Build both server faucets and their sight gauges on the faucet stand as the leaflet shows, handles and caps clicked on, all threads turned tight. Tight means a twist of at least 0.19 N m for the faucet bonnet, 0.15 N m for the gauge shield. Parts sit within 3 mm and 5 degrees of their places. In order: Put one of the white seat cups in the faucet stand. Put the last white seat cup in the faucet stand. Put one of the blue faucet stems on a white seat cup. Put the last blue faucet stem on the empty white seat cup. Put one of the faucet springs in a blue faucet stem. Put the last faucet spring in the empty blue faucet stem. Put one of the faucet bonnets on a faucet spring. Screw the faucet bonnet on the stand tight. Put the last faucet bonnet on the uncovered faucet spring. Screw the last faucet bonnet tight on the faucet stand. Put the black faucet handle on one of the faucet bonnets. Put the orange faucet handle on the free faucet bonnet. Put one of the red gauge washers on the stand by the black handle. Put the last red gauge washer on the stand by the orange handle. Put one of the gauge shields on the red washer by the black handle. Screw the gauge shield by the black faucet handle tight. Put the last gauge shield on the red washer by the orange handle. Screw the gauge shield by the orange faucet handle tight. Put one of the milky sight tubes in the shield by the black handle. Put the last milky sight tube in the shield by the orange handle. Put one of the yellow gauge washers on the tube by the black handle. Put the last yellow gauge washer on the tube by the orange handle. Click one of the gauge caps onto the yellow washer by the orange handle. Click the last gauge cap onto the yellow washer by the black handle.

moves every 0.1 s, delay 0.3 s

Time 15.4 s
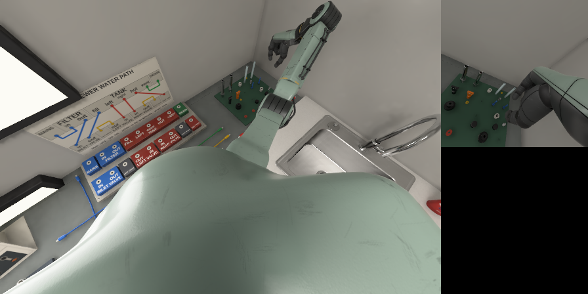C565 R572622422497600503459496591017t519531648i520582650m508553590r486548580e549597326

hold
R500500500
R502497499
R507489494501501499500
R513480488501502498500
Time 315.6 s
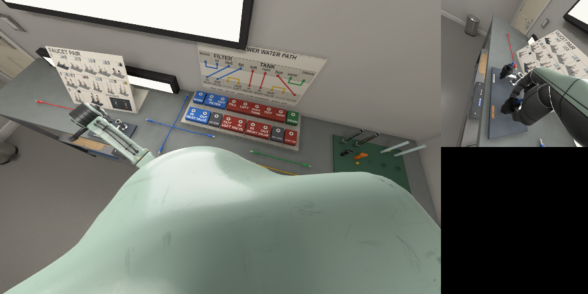C566 R362662346499600501430499571010t503537647i526579650m508554583r487550575e450641281

R498498495t512491502i499507500
hold
hold
hold
hold
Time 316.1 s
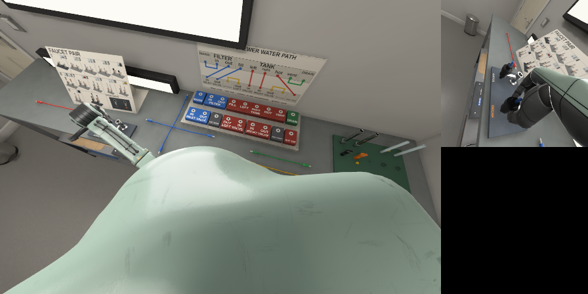C565 R362662346500600501430499572019t516530649i521584650m508554583r487550575e450641281

Rm500500501
Rt501499500i499499500m500498505r500499503
R500500500r500499505
Rm500499504r500499504
Rt500497500i500501500m500501502
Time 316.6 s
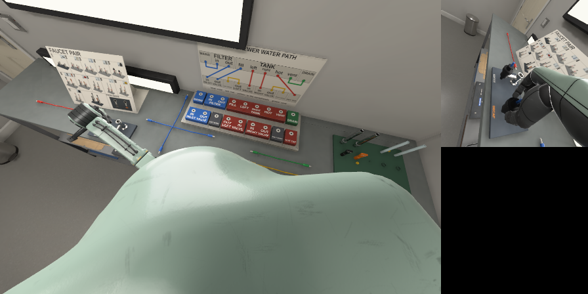C565 R362662346500600501431499572022t519528649i520586650m508554584r487550575e450641281

Ri500502500m500501502
hold
hold
R500498500
R500494500
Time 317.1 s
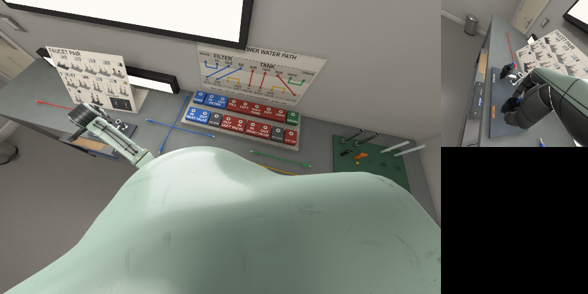C565 R362662346500600501431499572025t519526649i520587650m508552589r487548580e450641281

R500488500
R500483500
R500482500
R500485500
R501490500
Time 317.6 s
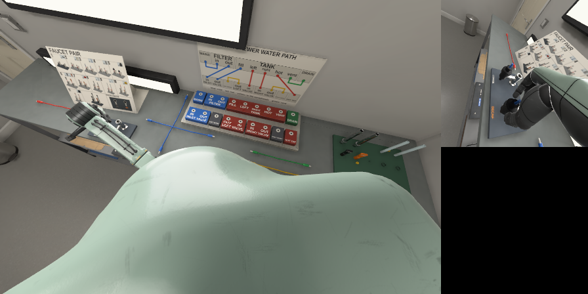C565 R362659346500600501431499572026t519525649i520588650m508552590r487548580e449640282

R500495500
R500498500
hold
hold
Rt500499500i500501500
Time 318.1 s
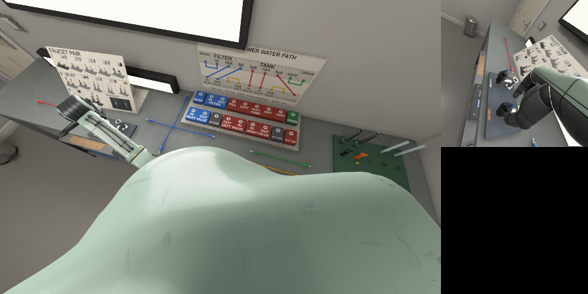C565 R362652346500600501431499572026t519525649i520588650m508552590r487548580e447638283

Rt500493501i501509502m499501508
Rt500480501i504520502m498508531
Rt500470500i507528500m497537553
Rt501471497i507523498m500562547
Rt501482497i507516497m500559525
Rm503537505
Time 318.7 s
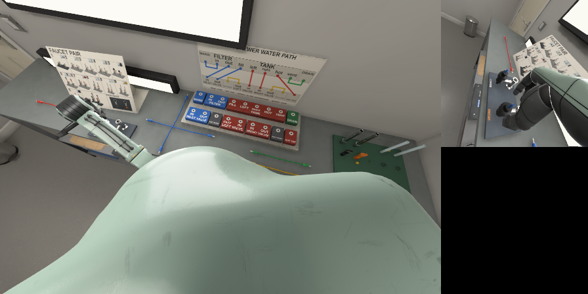C565 R362652346500600501431499572049t519511650i522604652m507556613r487548580e447638283

Rm502516500
Rt500499500
hold
Ri500501500
R505499500t500503501i500495501m500497500
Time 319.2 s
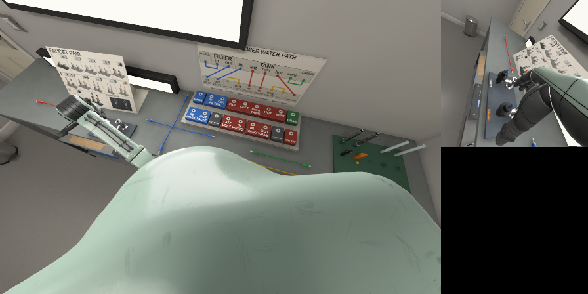C565 R362652346500600501431499572115t520487648i530625649m508625650r487548580e447638283

R515496501500502500500t500506501i500491501m500494500
R528495502500503500500t500509501i500490500m500491500
R540497503499504500500t500510500i500493499m500490500
R550499503499506499500t500510500i500493499m500489500
R558500504500507499500t499510500i500492500m500489500
R563500504500507499500t500510500i500490500m500489500
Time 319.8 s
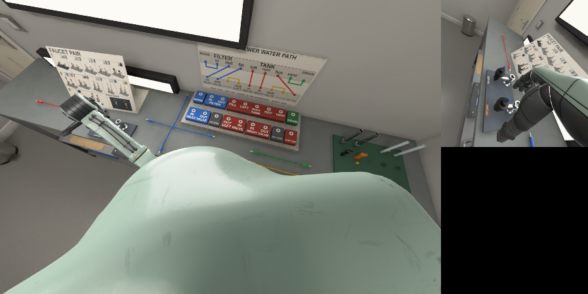C565 R369651346500600502432499574104t520493649i530615651m508619650r487548580e451641283

R566500504499508499500t500511500i500490500m500489500
R566500504499508499500t500511500i500489500m500489500
R565501504499507499500t500510500i501489500m500489500
R566501504500507499500t500510500i501489500m500490500
R566500503500508499500t500509500i500490500m500490500
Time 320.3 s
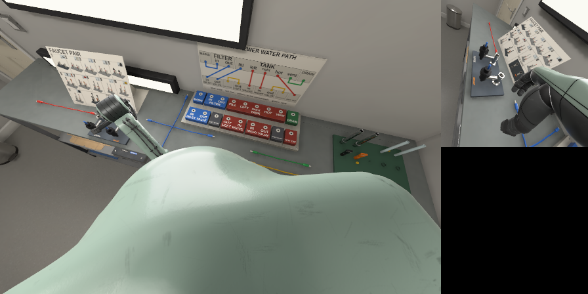C565 R401650348499600501443499582073t520510649i530601650m508602650r487548580e467650279

R566500502499508499500t500509500i500490500m500490500
R566500503499508499500t500510500i500494500m500490500
R566501502499508499500t500510500i500494500m500495500
R566501501500508499500t500504500m500496500
R566500500500509498500t500503500
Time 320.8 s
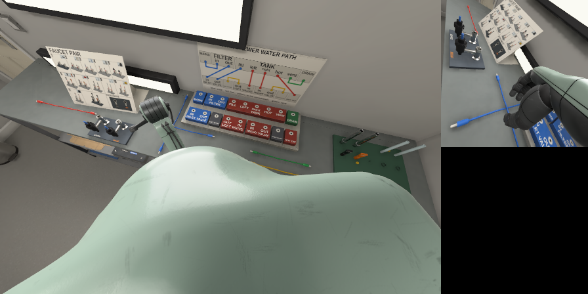C565 R437650349499600501455499589040t520525649i531584650m508585650r487548580e484656273

R566500500499510498500t500503499i500497499m500497499
R566500500499512499500t500502500i500499500m501500500
R566501499500513499500
R566500498500513499500m500501500
R566500497500513499500
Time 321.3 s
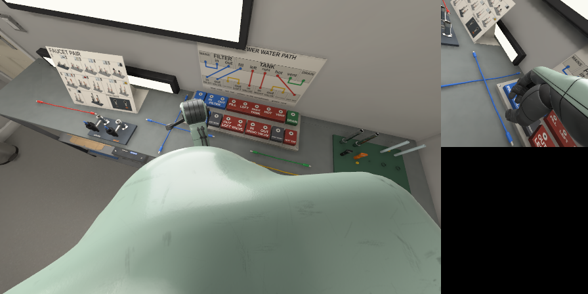C565 R473650349500600501470499595024t520534649i531578650m508577650r487548580e496659267

R566501496500513499500
R566501496499513499500
R566500495499513499500
R566500494500513498500
R566500494500513498500
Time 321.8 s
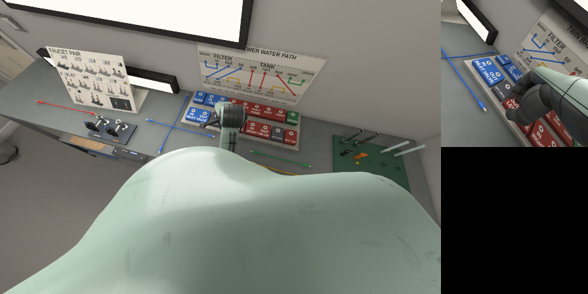C565 R509651347499600501494499600024t520535649i531577650m508578650r487548580e504660263

R566501493499513499500
R566501492499513499500
R566501491500513499500
R566501490500511499500
R566501489
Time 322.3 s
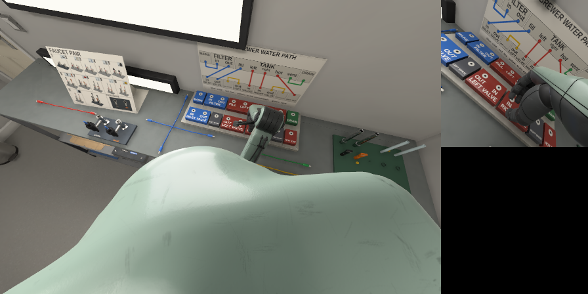C565 R545651343499600500518500598024t520535649i531577650m508578649r487548580e513658266

R566501489
R566502488
R565502487500499499500
R564501486
R564501485
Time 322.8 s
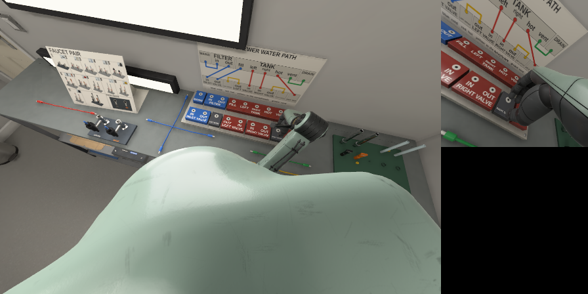C565 R580652337499600500532500595024t520535649i531577650m508578649r487548580e528654269

R564502485
R564503484
R563502484500499499500
R562502484
R558502486
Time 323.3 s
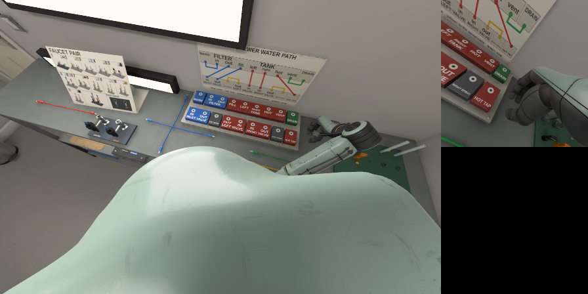C565 R616653329499600500530501595024t520535649i531577650m508578649r487548580e549645269

R553502487
R547501488
R541501490500500498500
R535503492
R526506494
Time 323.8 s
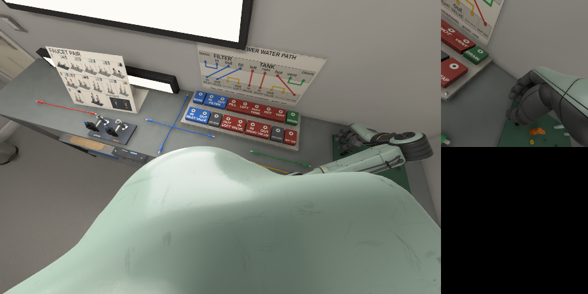C565 R648654320498600500529501596024t520535649i531577650m508578649r487548580e569630267

R514512497
R505514500
hold
hold
hold
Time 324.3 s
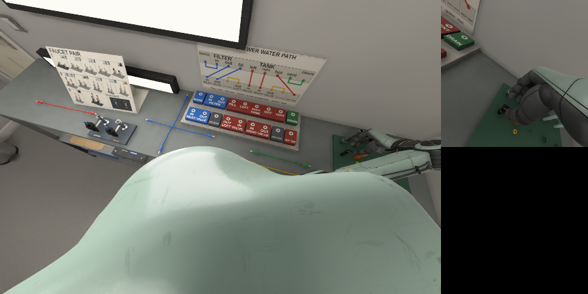C565 R664658316499600500529501596024t520535649i531577650m508578649r487548580e579619265

hold
R500505501500498500500
R500510502500496500500
R501512502501497500500
R501513501501498500500
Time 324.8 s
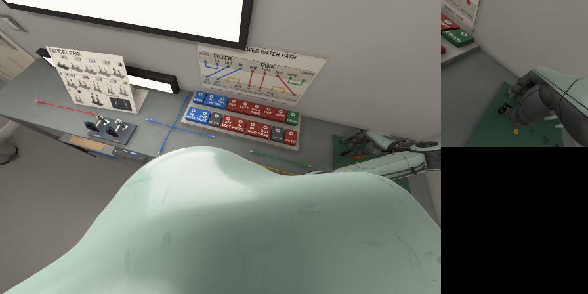C565 R665660316500600500529500596024t520535649i531577650m508578649r487548580e579620265

R500511500500499500500
R500507500
hold
R499501500
Rt500503500i500497500m500499501
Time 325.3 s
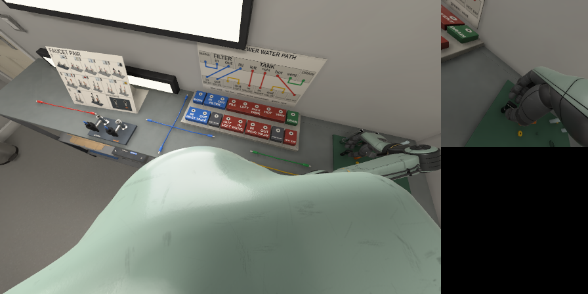C565 R665666317500600500525500597024t520535649i531577650m508578649r487548580e580619265

Rt500506500i500494500m500496501
Ri500494500m500495500
Rt500505500i500494500m500494500
Rt500505500i500494500m500494500
Rt500505500i500493500m500494500
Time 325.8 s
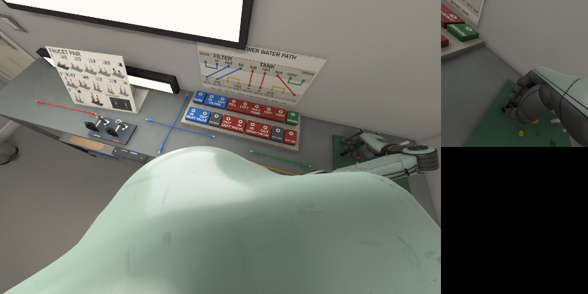C565 R665667317500600500525500597019t520537649i531575650m508577650r487548580e579619265

Rt500505500i500493500m500494500
Rt500502499i499498499m500498499
R500500500t500508497i499496498m500497498r500500499
Rt501515495i498494497m499495497r500500496
Rt502518493i498492496m499493496
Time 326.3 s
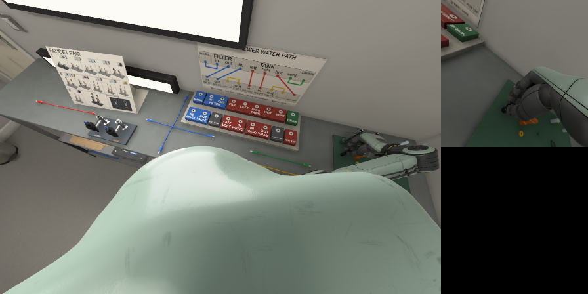C565 R665667317500600500525500597005t520543650i531566651m508568651r487548580e580619265

Rt502517494r500500496
Rt502517494i498491496m500492496r500500497
Rt502516495i498490497r500500497
Rr500501497
R500499500
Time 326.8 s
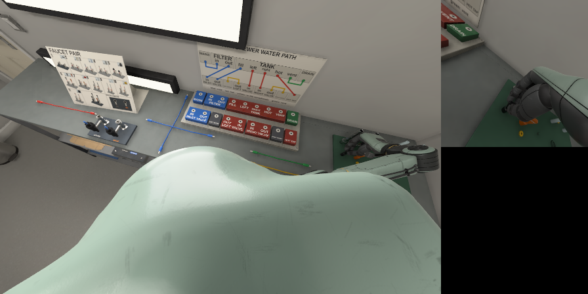C565 R665667317500600500525500597003t520545648i531566650m508568650r487548575e580619265

R500494500r500501497
R500488500
R500483500r500501497
R497481500
R486482505501501500500
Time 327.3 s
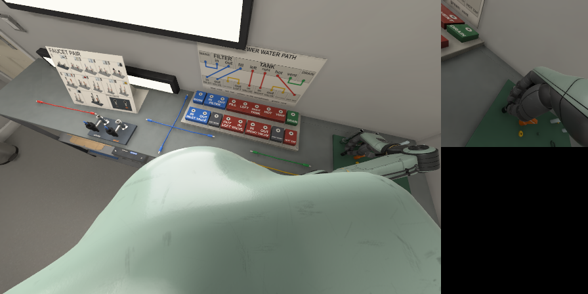C565 R665666317500600500525500597003t520545649i531566650m509568650r487550571e580619265

R474485510502501499500m499492497r500501499
R465489514503501499500
R460490516504501499500
R455490517505502499500
R451490518505502500500
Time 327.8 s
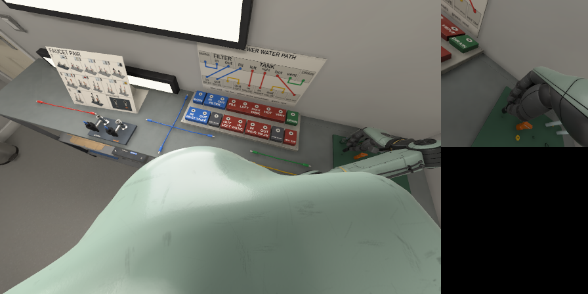C565 R659657319501600502526498597003t520545649i531566650m508568650r487551568e576623266

R448489520505502500500
R444488522505502499500
R441488523505502499500
R440487523506502499500
R440487523506502499500
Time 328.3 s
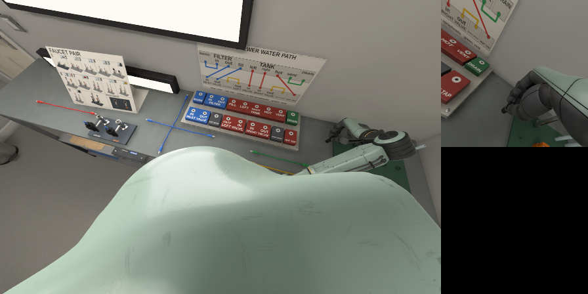C565 R635650329504599510529489595003t520545649i531566650m508567650r487551567e558639267

R440487523506502499500
R440488523506502499500
R440489522506501499500
R440489521506501499500
R439490520506502499500
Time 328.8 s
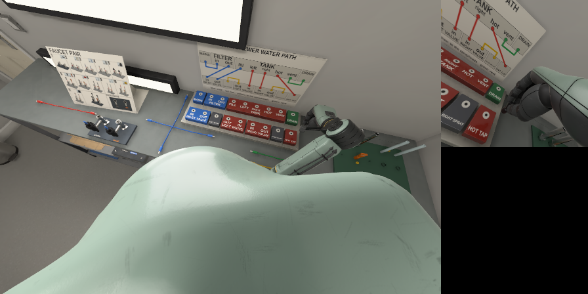C565 R603643342509597520533478592003t520545649i531566650m508567650r487551567e537651268

R440491519506502499500
R443492517506502499500
R446493516505501499500
R449494514505501499500
R451495513505501499500
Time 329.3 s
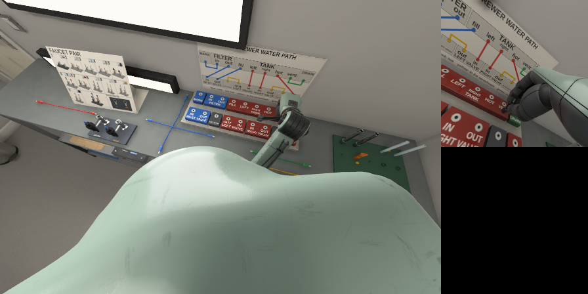C565 R570637355514594530536467587003t520545649i531566650m508567650r487551567e518657266

R452496512504501499500
R452496512502501500500
R452497512500502501500
R452497513498502502500
R451497513497501502500
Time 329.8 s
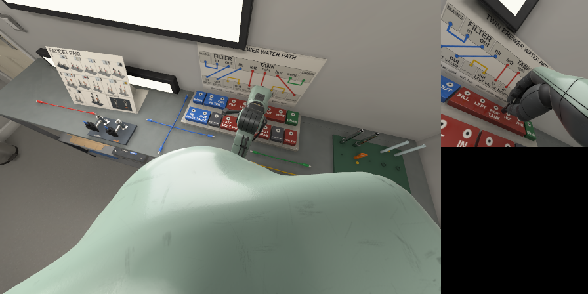C565 R541634363518591538537458583003t520545649i531566650m508567650r487551567e505660262

R450497512496501503500
R446497512496501503500
R444497513495501503500
R440497513495502503500
R438498513495502504500
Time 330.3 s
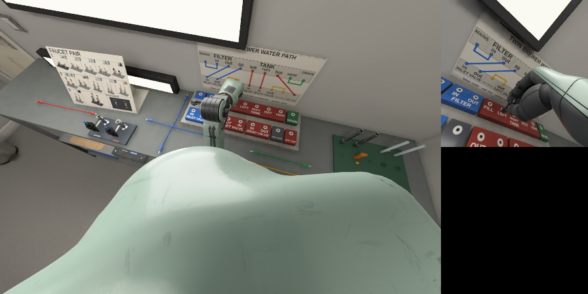C565 R514632370516592534542462583003t520545649i531566650m508567650r487551567e498658270

R437499513495502504500
R438499512495502503500
R438499511495501503500
R437500511495501504500
R437501511495502504500
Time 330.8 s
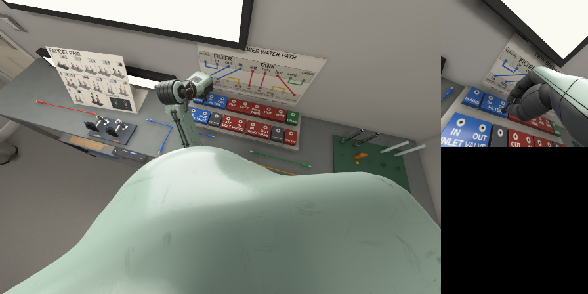C565 R481631377512596525547472584003t520545649i531566650m508567650r487551567e483652285

R437501510495502503500
R437501510495502503500
R437501510495501504500
R439501509496501504500
R441501509496502503500
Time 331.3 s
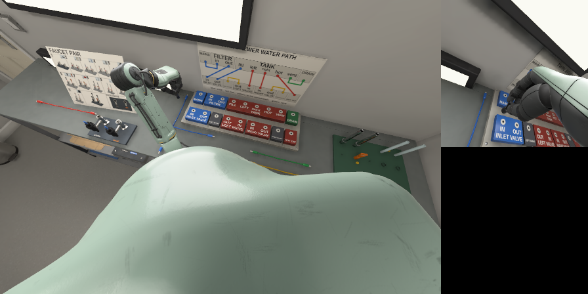C565 R446632383508598515552483584003t520545649i531566650m508567650r487551567e464641296

R446502508496502503500
R451502508496501504500
R458501507497501504500
R463500506498501503500
R469501505498500502500
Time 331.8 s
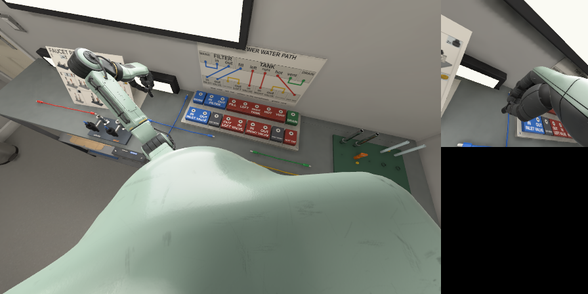C565 R412633388504600506556493582003t520545649i531566650m508567650r487551567e446624303

R476501504498500502500
R486501503
hold
hold
hold
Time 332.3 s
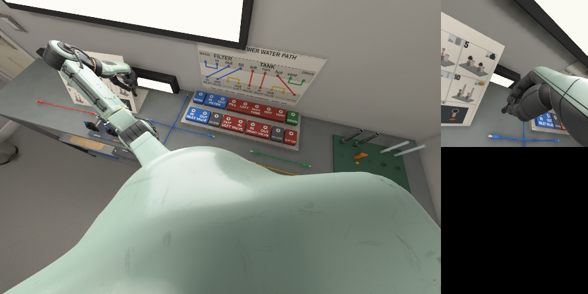C565 R393633390501600500558499582003t520545649i531566650m508567650r487551567e435609307

B500500501
B500500507
B500500520
R499499499 B500500534
R498499498 B500500544
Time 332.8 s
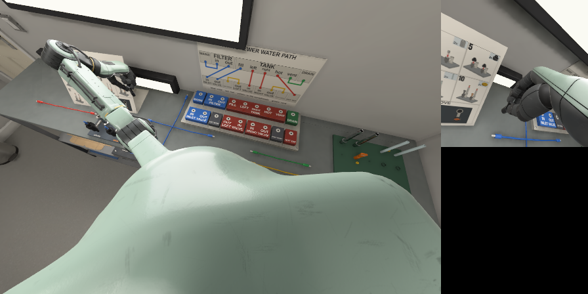C565 R392633391500600501558500582003t520545649i531566650m508567650r487551567e435609307

B500500551
R499500499 B500500555
B500500555
B500500551
B500500544
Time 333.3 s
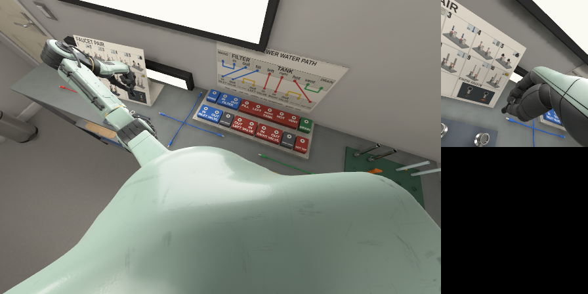C565 R391633391499600500558500582003t520545649i531566650m508567650r487551567e435608307

B500500533
R501500501 B500500520
R502500502
R503500502
hold
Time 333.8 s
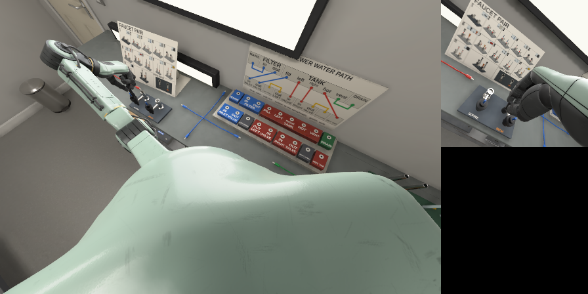C565 R391633391500600501558499582003t520545649i531566650m508567650r487551567e435608307

hold
hold
R493500509
R486501519
R484501523
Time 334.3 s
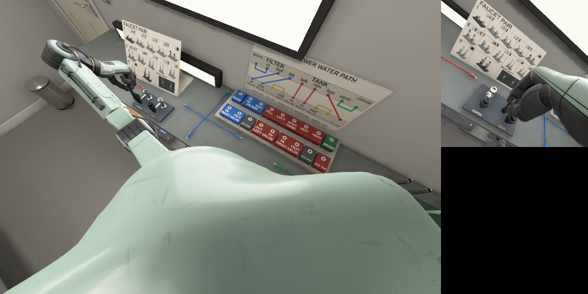C565 R392633391500600501558500582003t520545649i531566650m508567650r487551567e435608307

R485502521
R488505516
R492509511
R495508506
R498503503
